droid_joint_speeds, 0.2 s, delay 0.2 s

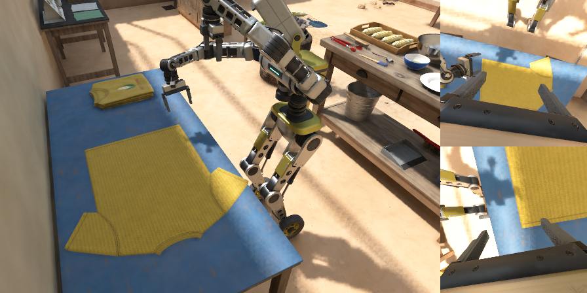R joints 78 47 -73 79 -83 92 -59, 501 -239 943, -10 28 -96, 99 2 -10, 110. L joints 134 -3 -91 49 -52 115 -120, 403 -26 1291, 0 0 -100, 0 100 0, 110. Torso joints 406. Base. Camera 862 1045 1795, -32 -69 -65, -91 42 0

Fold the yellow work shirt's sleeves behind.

[0.27, -0.19, -0.35, -0.11, -0.19, -0.03, 0.08, 0.00, 0.00, -0.01, 0.00, -0.01, 0.00, 0.00, 0.00, 0.00, 0.000, 0.000, 0.000, 0.00]
